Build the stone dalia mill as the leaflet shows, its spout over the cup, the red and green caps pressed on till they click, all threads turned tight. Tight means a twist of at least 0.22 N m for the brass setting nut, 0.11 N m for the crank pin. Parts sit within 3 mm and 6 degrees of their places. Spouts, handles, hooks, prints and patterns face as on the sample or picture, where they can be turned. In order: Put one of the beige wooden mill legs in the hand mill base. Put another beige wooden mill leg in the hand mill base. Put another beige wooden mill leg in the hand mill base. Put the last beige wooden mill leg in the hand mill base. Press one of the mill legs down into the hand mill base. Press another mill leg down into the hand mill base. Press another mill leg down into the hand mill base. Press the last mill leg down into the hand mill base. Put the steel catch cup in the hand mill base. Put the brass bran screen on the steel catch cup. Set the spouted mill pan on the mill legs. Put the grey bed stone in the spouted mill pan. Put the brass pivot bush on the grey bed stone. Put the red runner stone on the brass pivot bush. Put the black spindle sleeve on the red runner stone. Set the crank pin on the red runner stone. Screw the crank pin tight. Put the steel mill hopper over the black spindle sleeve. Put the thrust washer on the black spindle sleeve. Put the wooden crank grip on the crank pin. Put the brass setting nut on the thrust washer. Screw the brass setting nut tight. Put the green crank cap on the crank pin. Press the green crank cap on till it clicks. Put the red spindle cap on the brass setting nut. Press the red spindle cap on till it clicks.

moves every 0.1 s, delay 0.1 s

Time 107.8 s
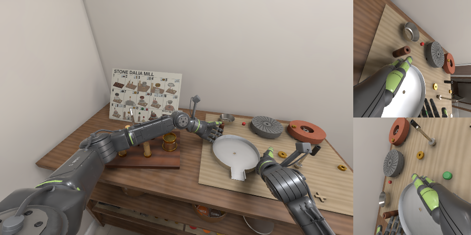C535 R567605348465516592575564518030t556604574i527644596m505655600r484650591l461628579e591616237 L555603364589515456474437426030t555396574i526356597m505345600r484350590l461372579e437588332 E528536

Rr498494507l498495506e487508501 L511500486r497505506l499507508
R490498505504497504500m499497504r498493509l497494508e487508500 Lr497508510l498507509
Rm499496505r497492510l497493510e487508500 L510499487m498504505r497510513l498507509
R491497504m499495506r497491512l497491511 Lr497512514l498508510
Rm499495506r497490513l498490512e492506498 L509498488495503496500m499505506r497512515
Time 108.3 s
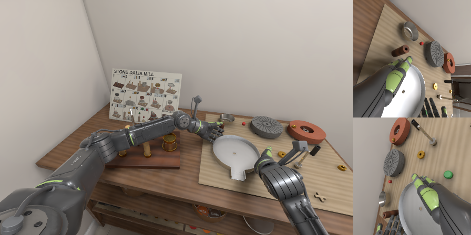C535 R567605349466517592576563517031t556604574i527644596m505656599r483651588l460629576e586618239 L555603363589516457475438426031t555396574i526356597m505344599r483349589l460371577e437587332 E528536

R492496503m499494506r497489513l498488514 Lm499505506r497513515l498509511
R491495503m499495506r498488514l499487515 L508496488r497514516l498510512
R491492504m499495506r498487515l499487514 L508493488m499505505l499511512
R491489504r499488514l500487514 L509490487l499511512
R491486504r500487514 L509488487r499514515l501512512
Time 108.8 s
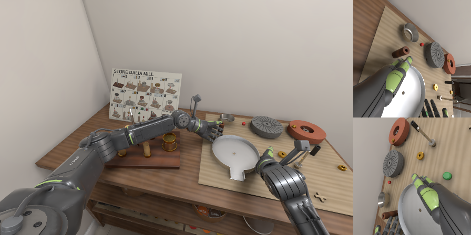C535 R567604348466518592576563516029t556604574i527644596m505652604r480648593l457625582e585619238 L554602364589517457475438425029t555396574i526356597m504349604r480351592l458374580e437586332 E528536

R491486504m499497502r502485515l502487513 L509489486r500514515l501512512
R491489504m499498502l502487513 L510490487r500515516l502512513
R490492504m498499501r503487514l503487513 Lm500501501r501516516
R490493505m498500499r503486513l503487512 Lr501517517l502512513
Rm498501499r503486514
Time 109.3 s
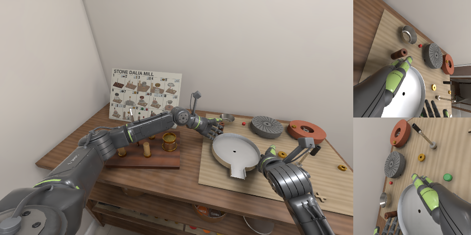C535 R568601347466518592576563516028t556604574i527644596m505650606r481646596l458623584e585618239 L554600364589517457476438425028t555396574i526356597m504350605r481353595l459376583e437585332 E528536

Rm498502498r503487513l503487512 Lm499499499r501517516l502513513
Rm499503498r502487513 Lr501517516l503514514
Rm500502498r501486513 Lm499498498r501517516
Rm501501498r500487512 Lm500497497r500517516l502514513
Rl501487512
